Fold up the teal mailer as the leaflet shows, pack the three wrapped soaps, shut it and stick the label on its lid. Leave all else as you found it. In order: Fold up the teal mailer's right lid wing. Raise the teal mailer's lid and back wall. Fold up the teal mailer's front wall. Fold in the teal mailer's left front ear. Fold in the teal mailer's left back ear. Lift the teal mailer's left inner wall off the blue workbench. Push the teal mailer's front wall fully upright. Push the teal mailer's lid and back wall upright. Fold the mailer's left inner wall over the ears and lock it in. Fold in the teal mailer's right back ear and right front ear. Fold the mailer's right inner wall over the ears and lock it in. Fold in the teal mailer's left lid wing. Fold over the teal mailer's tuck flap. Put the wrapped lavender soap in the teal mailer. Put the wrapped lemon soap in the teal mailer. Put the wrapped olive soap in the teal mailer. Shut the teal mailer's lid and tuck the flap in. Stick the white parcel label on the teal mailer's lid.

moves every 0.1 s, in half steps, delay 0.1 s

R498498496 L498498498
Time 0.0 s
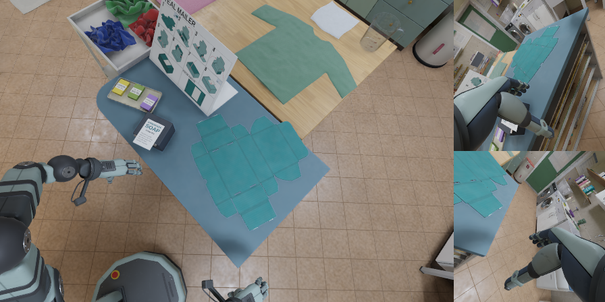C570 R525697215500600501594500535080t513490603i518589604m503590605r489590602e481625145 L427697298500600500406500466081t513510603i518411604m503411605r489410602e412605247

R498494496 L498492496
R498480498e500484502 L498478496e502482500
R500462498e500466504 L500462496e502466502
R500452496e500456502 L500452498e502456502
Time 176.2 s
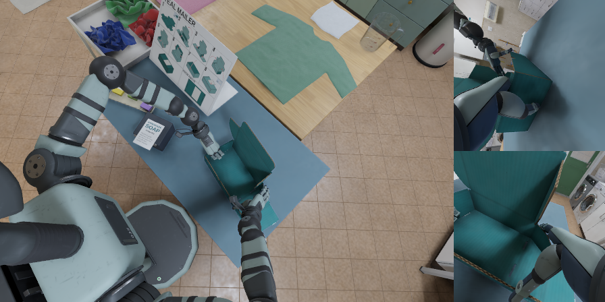C570 R531722286464587534586516548080t500478596i520621581m504628585r485621582e521622212 L502732331536593502455516588009t513466604i518445605m504445605r490446602e422644360

L496512500r500501500
L496516500t500494498r500500501
L496518500
L496522500r500501500
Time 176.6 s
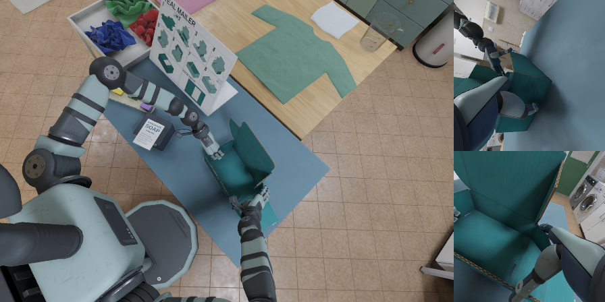C570 R531722286464587534586516548080t500478596i520621581m504628585r485621582e521622212 L502733331537593502455516588008t513466604i518446605m504445604r490446603e423644360

L494526500502500502500r500502499e506522502
L494530500
L494534500
R500500502 L494538500
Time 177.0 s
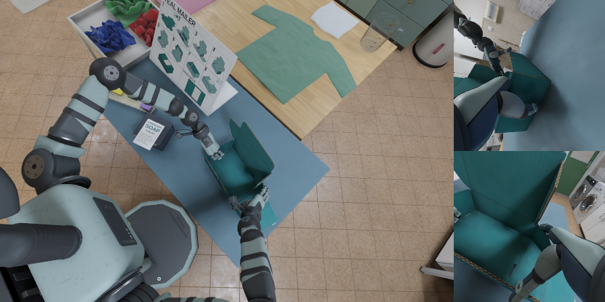C570 R531722286465587534586516548080t500478596i520621581m504628585r485621582e521622212 L502733331536593502455516588008t512466604i518446605m504445604r490447602e423645360

L492542501
L492544503
L492546503
hold
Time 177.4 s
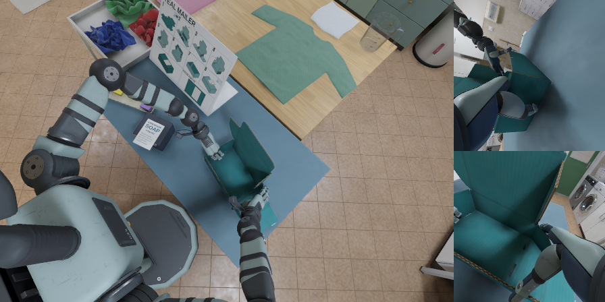C570 R530722286465587534586516548080t500478596i519621581m504628585r485621582e521622213 L502733330536593501455516588008t512466604i518446605m504445604r490447602e423646360

hold
hold
Lt502490497i500503499m500501500
Lt503485494i500506498m500503499r500502499
L490544505
Lt503485494
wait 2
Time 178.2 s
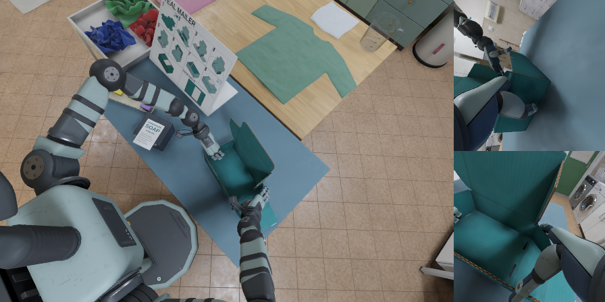C570 R531722286465587534586516548080t500478596i519621581m504628585r485621582e521622213 L502733330536593502454516587006t512466603i518447604m504447604r489447602e423646360

hold
L490544505t504477489i499510497m500505499r500503499
Lt505469482i499515494m500507497r501504499
hold
L490542505502500500500t506469482
Li500514494r500504499
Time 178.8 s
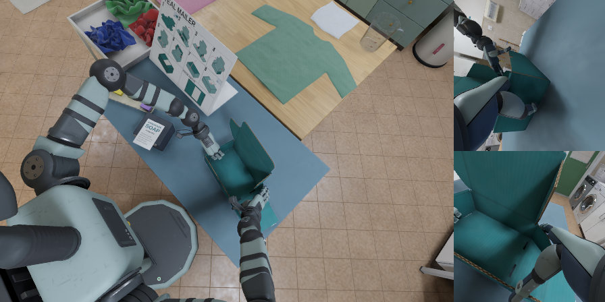C570 R531722286465587534586516548080t501478596i519621581m504628585r485621582e521622213 L502733331535594502454516587004t511464603i517448604m503448604r490447602e423646360

hold
L490542505
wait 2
R502498504i500499501m500499501 L490536505t503484493i499507498m500503499r500502499
R506492504t499500500i499500500m501500500 L490528505t499500500i500501500m500501500r500501500
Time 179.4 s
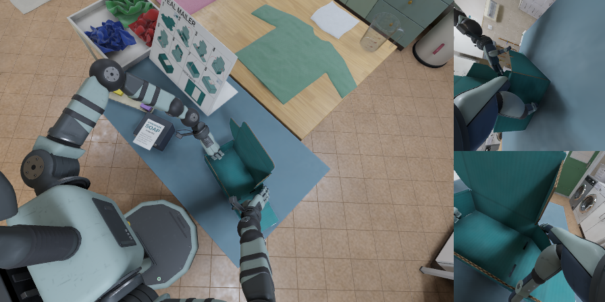C570 R531722286465587534586516548080t501478596i519621581m504628585r485621582e521622212 L502733331535594502454515587004t511464603i518448604m503447604r489447602e423645360

R508490501t500499500i500501500m500501499r500501499 L492522503t500501500i500499500m500499500r500499500
R510492499 L492516503502502498500
R510494499t500498499m500502498r500501498 L492510503t501500500i500499500m500499500r500498500
R512496499502498498500t500495497i500499501m500500499 L494508500t500500499i500499500m500498500
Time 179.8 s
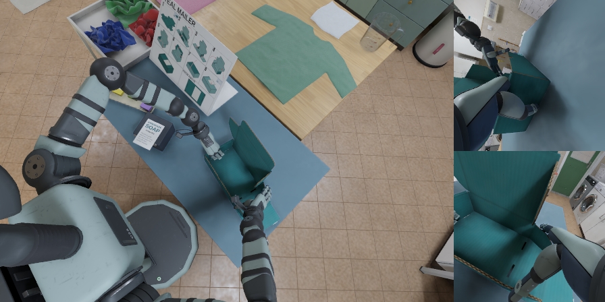C570 R533720286464587534586516549080t502480598i519622580m504629584r485622581e521621211 L502733331535594502454515588008t511467604i518446605m503446604r489446602e422645360

R514498497502496498500t505492495i499495505m500492505r502498501 L494504500t500505500i500495500m500495500r500495500
R516502495t509490492i499494506m499486507r503494504 L494502498t501515500i500490500m500491500r500492500
R514504493500496500500t505492493i499492506m499488504r503495504 L496498498500500502500t501521501i500487501m500488501r500490500
R512504493502496498500t505495495i500494505m500495500r502493504 L496496500500500504500t501518501i500486501m500487501r500489500
